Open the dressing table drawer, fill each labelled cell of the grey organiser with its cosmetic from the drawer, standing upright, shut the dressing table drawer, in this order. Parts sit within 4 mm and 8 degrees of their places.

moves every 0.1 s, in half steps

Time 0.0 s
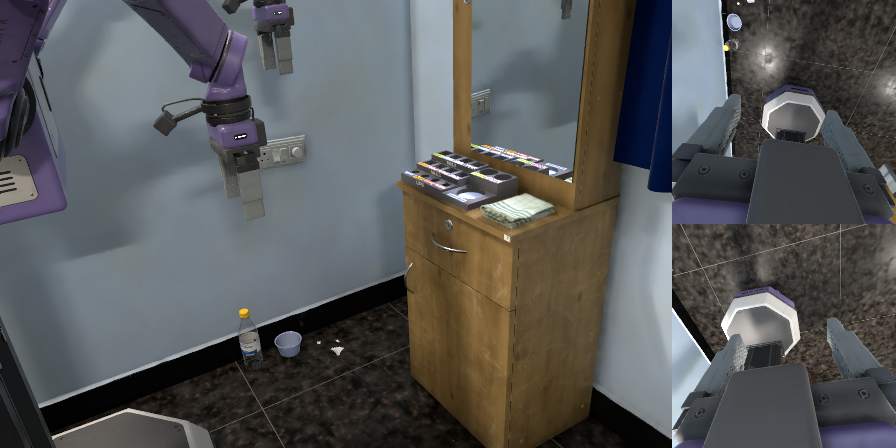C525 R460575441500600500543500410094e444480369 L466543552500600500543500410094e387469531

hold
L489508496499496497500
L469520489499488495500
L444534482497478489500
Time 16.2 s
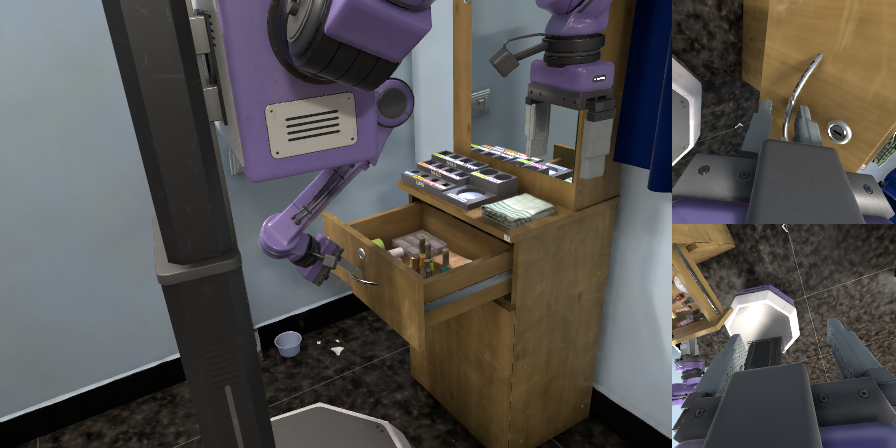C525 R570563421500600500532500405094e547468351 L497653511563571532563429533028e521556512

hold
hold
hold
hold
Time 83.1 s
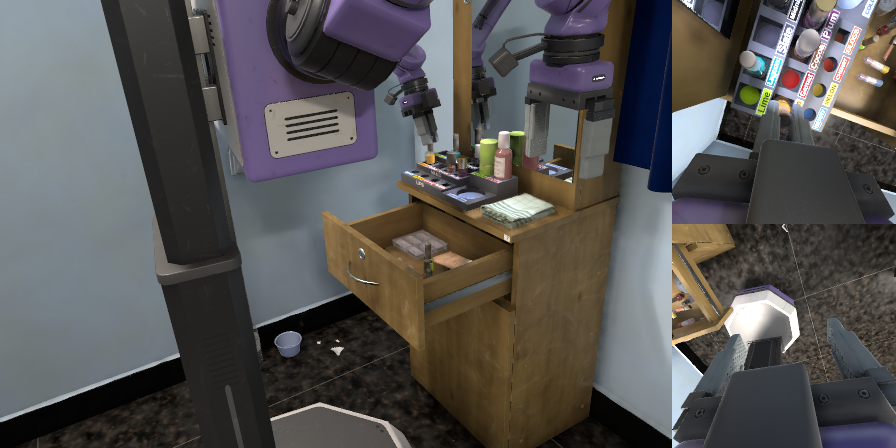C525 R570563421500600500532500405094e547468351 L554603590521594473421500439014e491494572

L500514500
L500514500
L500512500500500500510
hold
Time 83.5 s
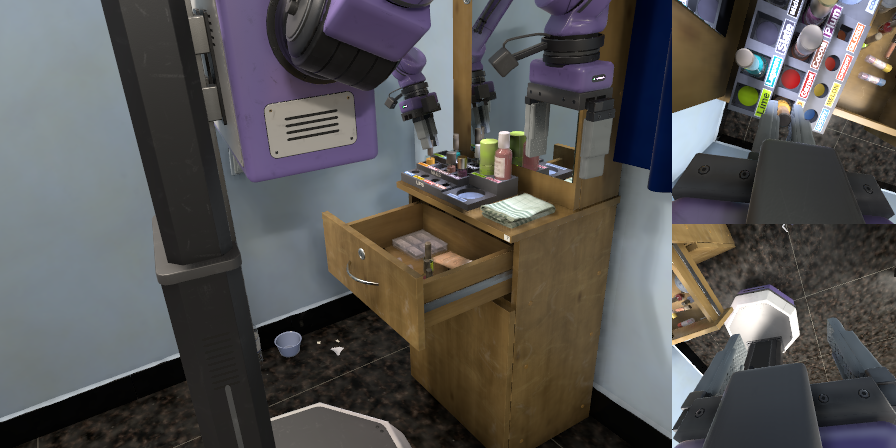C525 R570563421500600500532500405094e547468351 L554606590520594473420500440024e491496572

hold
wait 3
L495476503501498502500
L492450503
L490432492503498501500
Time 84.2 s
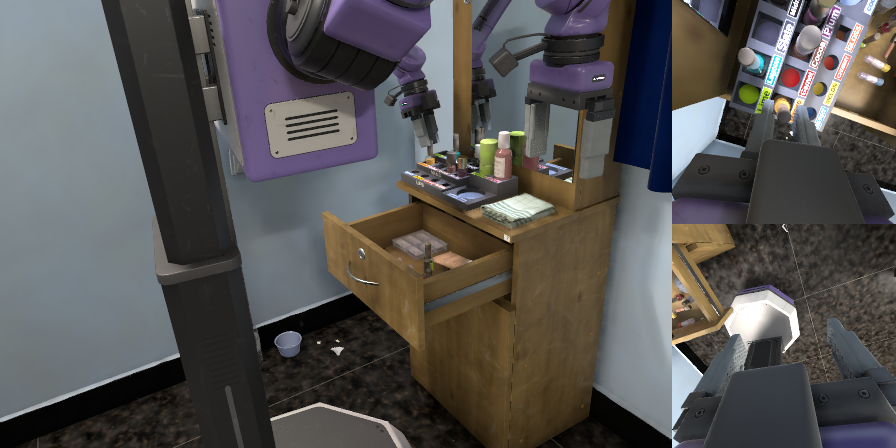C525 R571563421500600500532500405094e547468351 L554602590520594473421500439024e490494572

L490438473503498501500
L489464443502496503500
L490494416503496505500
L489526395503496505500
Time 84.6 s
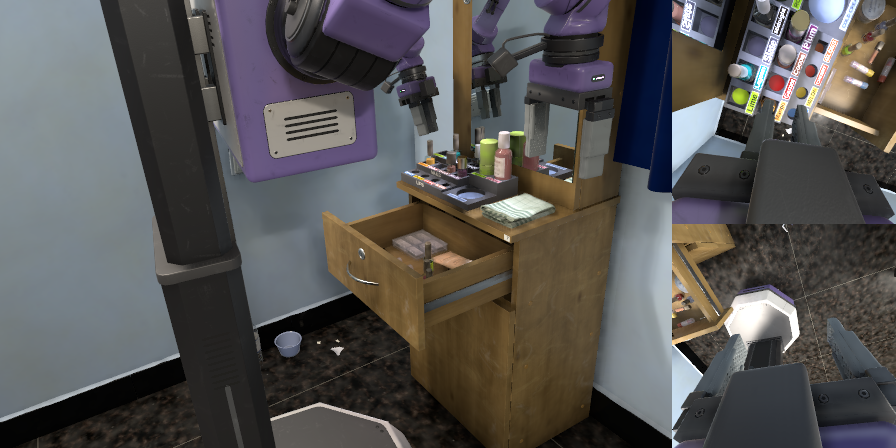C525 R570563421500600500532500405094e547468352 L552595582520595475422500437024e488483569

L488546386505494504500
L484560384503494505500
L484564384503494505500
L482566388502494503500
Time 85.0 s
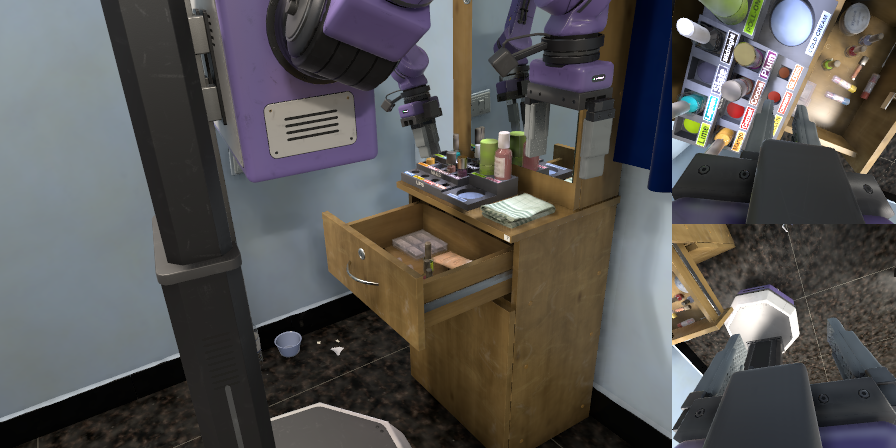C525 R570563421500600500532500405094e547468352 L550604561518596479424499434024e496481564

L482568388504494502500
L477570388504494502500
L477570388505494504500
L476570389505494504500
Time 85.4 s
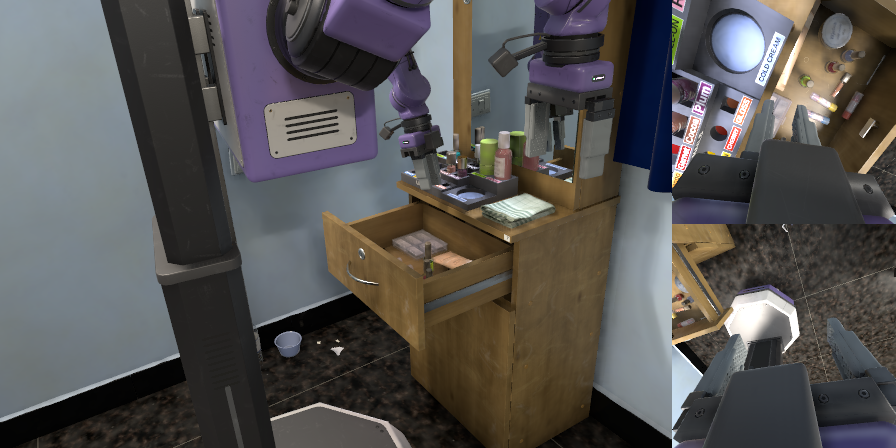C525 R570563421500600500532500405094e547468352 L546617542517597482427500432024e509484556

L475570392505494504500
L472572394
L472570399502496503500
L474566412
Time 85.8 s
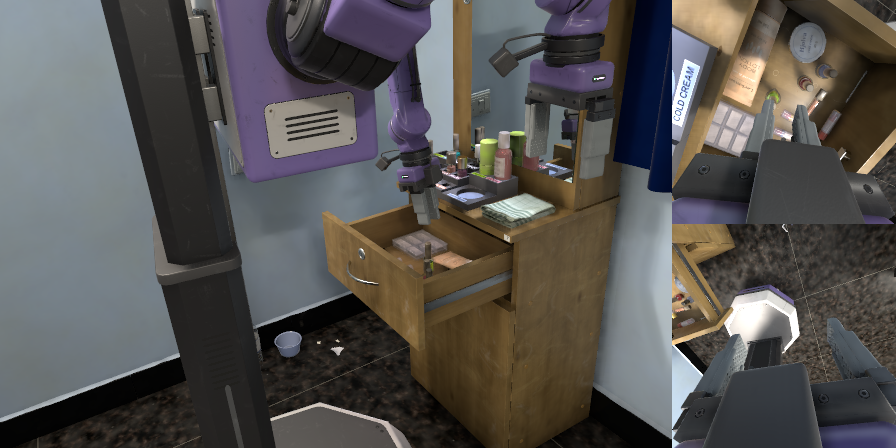C525 R570563421500600500532500405094e547468352 L542629523515598485429500429024e523493544

L480554432
L488534460
L495514482
hold
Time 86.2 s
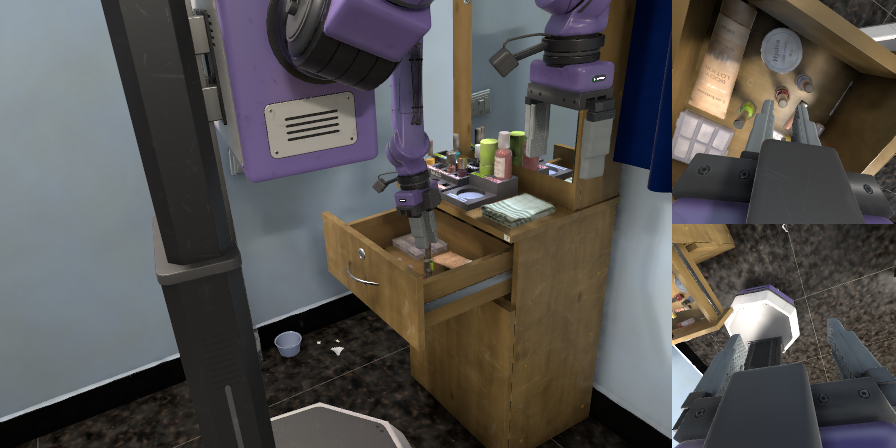C525 R570563421500600500532500405094e547468351 L539637513514598485430500429024e528501537

hold
hold
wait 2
L501500502
L499500503
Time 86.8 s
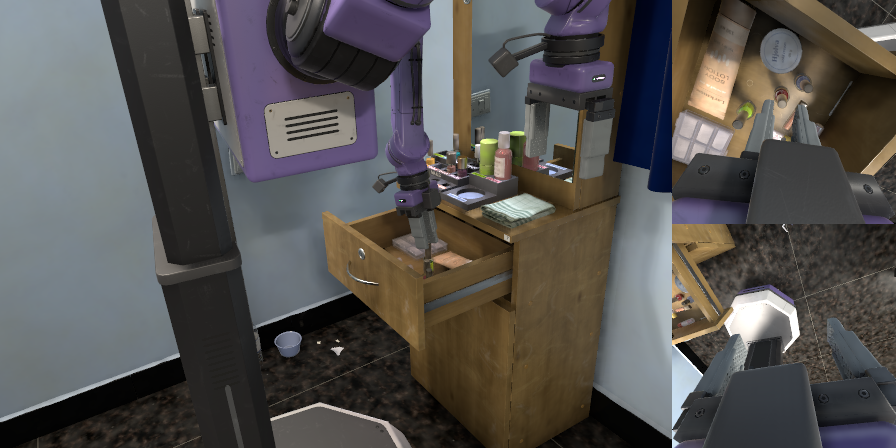C525 R570563421500600500532500405094e547468351 L539637513514598485430500429024e528500537

hold
hold
L500500500
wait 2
L500522500e500524507
L500544500
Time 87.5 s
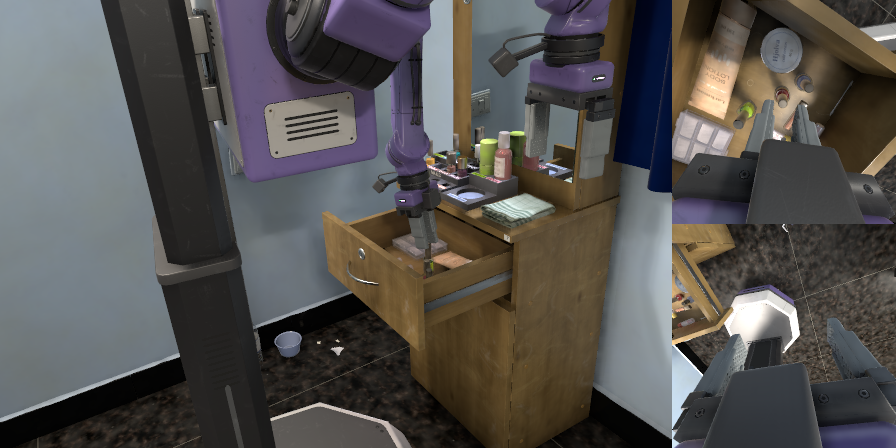C525 R570563421500600500532500405094e547468351 L539637514514598485430500429024e528501538

L500562500
L500562500
L500554500
L500540500
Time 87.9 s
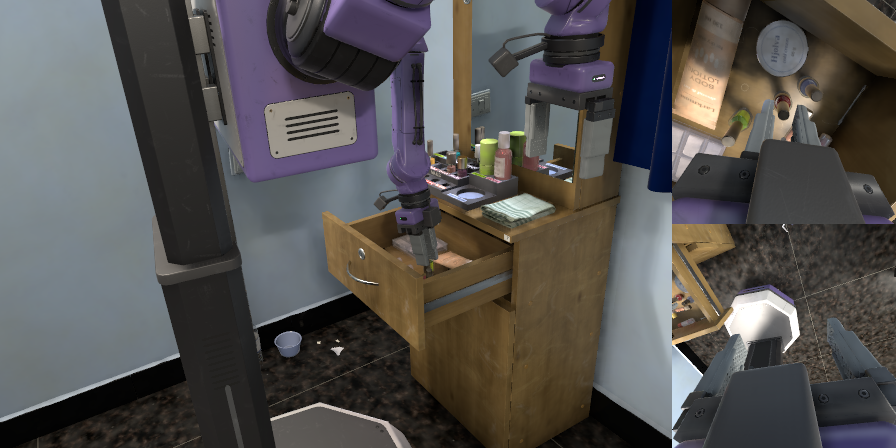C525 R570563421500600500532500405094e547468351 L539648514514598485430499429024e529512538

L500522500
hold
hold
L500500500502500499476
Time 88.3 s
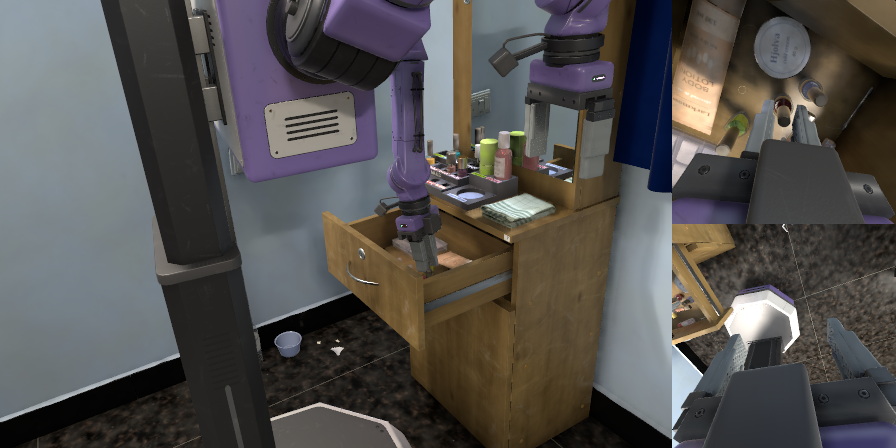C525 R570563421500600500532500405094e547468351 L539651514514598485430500429024e529515538

hold
hold
hold
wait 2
L499476503
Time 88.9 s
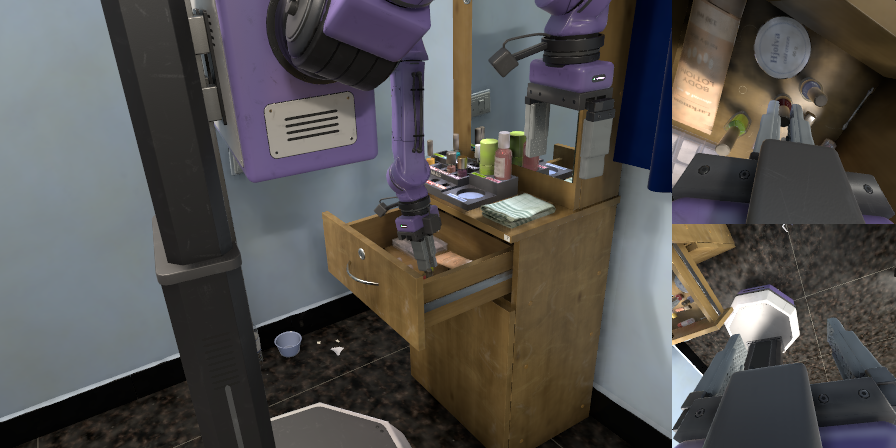C525 R570563421500600500532500405094e547468351 L539651514515598486430500429013e529515538

L500448507
L501412521
L501392535
L503384553498498501500
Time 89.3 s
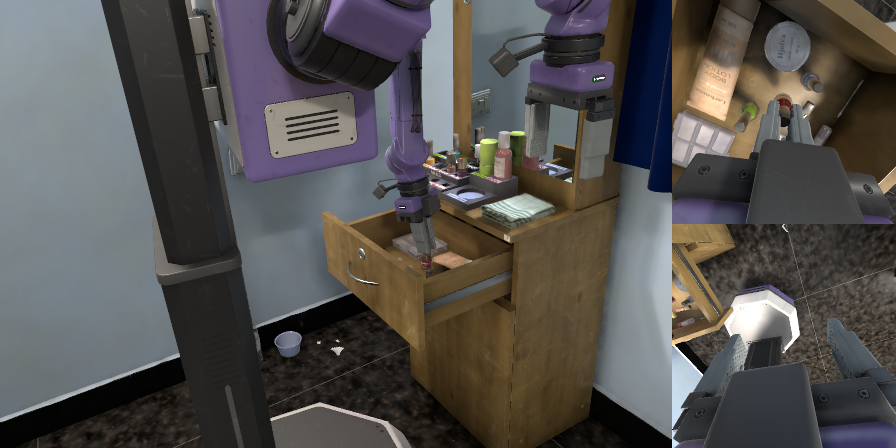C525 R570563421500600500532500405094e547468351 L539638517515598486430501429013e527502540

L507386569
L511396583498496501500
L514404596500496500500
L518416605500496500500
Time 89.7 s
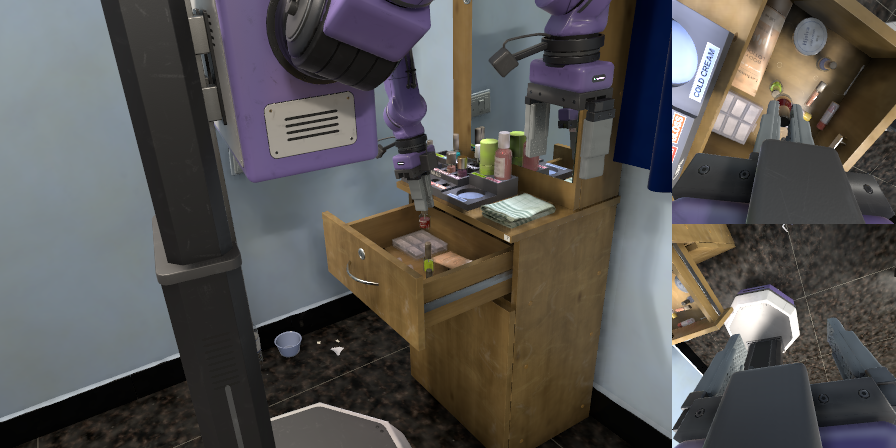C525 R570563421500600500532500405094e547468351 L541619530515598485431500428013e516484548

L525426612501496502500
L531436618
L535444620e450478530
L541454621e460496531
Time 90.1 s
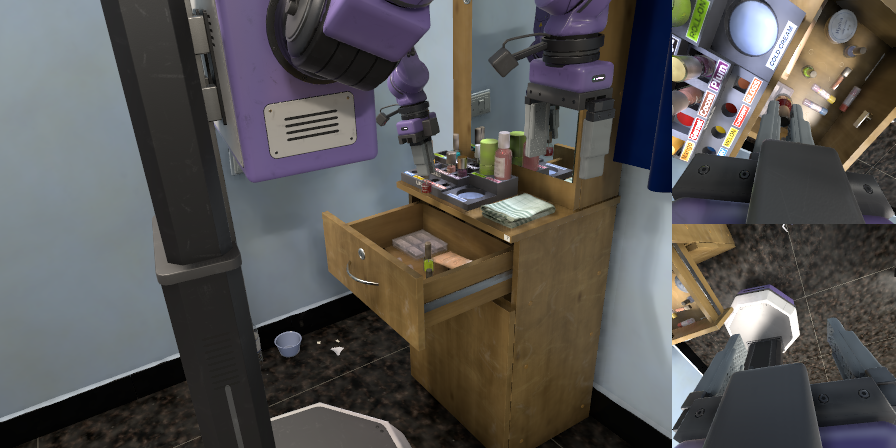C525 R570563421500600500532500405094e547468351 L546607550515598486432499426013e505476554

L546462623e472510530
L550474620e484526530
L553482614e494538528
L546496592e504542521
